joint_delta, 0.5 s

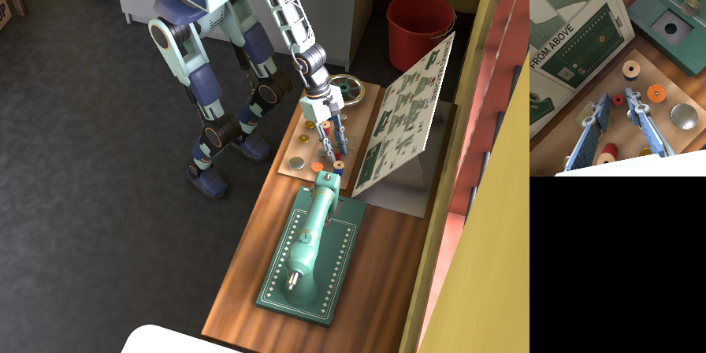R joints 30 54 15 93 -29 10 12, 649 -197 37, 42 -6 -90, -14 -99 0, 31. Torso joints 359. Base. Camera 1334 -1222 1547, -41 44 -80, 75 66 -2

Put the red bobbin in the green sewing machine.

R499500499500500499501480
